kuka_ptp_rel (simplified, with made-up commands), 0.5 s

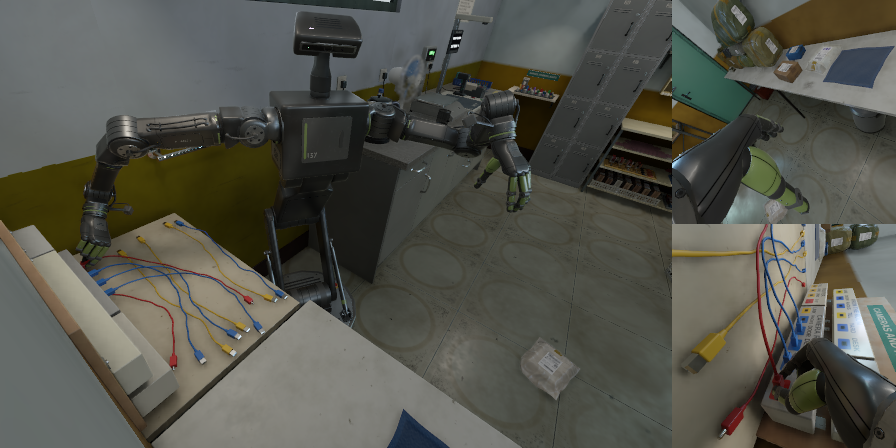R joints -6 90 -114 63 -84 -80 156, 55 -743 56, 34 -60 -72, 87 50 0, 2, tips 16 35 124, 16 59 125, 6 45 63, -10 43 56, -22 42 51. L joints 76 58 -41 106 67 -98 35, 498 313 391, 0 0 -100, -100 0 0, 96, tips 15 12 123, 21 -106 124, 4 -106 125, -13 -107 122, -28 -104 102. Torso joints 452. Base. Camera 948 -364 763, -72 36 -59, 39 92 9

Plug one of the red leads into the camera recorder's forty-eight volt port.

R: PTP_REL {A1 -0.69, A2 -2.06, A3 -0.46, A4 -3.59, A5 1.78, A6 -1.27, A7 0.17}
R: GRIP(0.0)
L: PTP_REL {A1 0.05, A2 -0.09, A3 -0.04, A4 0.00, A5 -0.05, A6 -0.06, A7 0.05}
